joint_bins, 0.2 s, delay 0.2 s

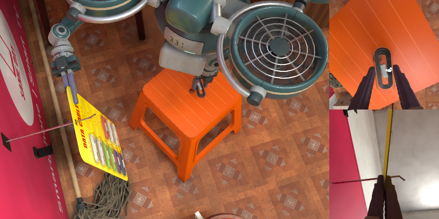R joints -6 39 16 107 112 -47 -52, 409 -223 822, 73 68 -4, -65 72 22, 2. L joints -43 10 -43 123 -22 -78 82, 44 56 509, 7 -7 -99, -65 75 -10, 36. Torso joints 349. Camera 739 230 2045, -33 -15 -93, -46 89 2

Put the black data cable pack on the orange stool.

128 128 128 129 128 128 129 2 135 129 128 110 132 138 134 0 127
